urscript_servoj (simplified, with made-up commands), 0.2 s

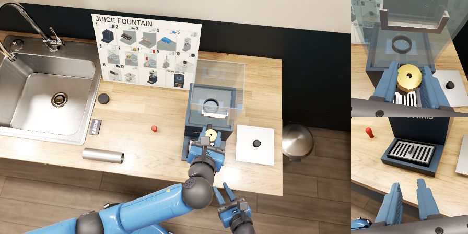R joints 26 6 99 52 -87 111, 549 -250 108, 53 62 -58, 76 -65 0, 26. L joints -43 39 77 -42 -79 -132, 668 -133 263, 81 15 -57, 18 -98 0, 37. Torso joints 792. Base. Camera 463 -135 992, 27 17 -95, 47 -88 -2
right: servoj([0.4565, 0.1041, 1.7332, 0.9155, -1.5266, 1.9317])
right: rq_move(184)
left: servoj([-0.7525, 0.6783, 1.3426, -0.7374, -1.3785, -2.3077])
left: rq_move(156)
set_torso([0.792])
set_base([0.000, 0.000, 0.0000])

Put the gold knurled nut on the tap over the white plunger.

left: servoj([-0.7466, 0.6794, 1.3344, -0.7263, -1.3788, -2.3101])
left: rq_move(255)
set_base([0.000, 0.000, 0.0003])
